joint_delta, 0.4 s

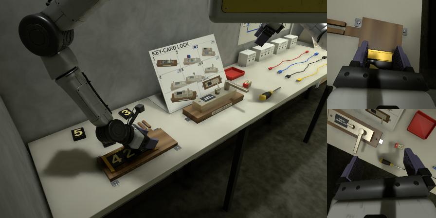R joints 29 16 -26 93 48 -93 132, 540 -113 298, 11 46 -88, 98 -18 3, 94. L joints -7 62 -86 89 67 38 145, 99 327 46, 55 -56 -61, -71 -70 0, 57. Torso joints 602. Base. Camera -523 172 604, 82 13 -55, 13 -99 -3

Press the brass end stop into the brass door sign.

L501496500496500499501515 B500500500
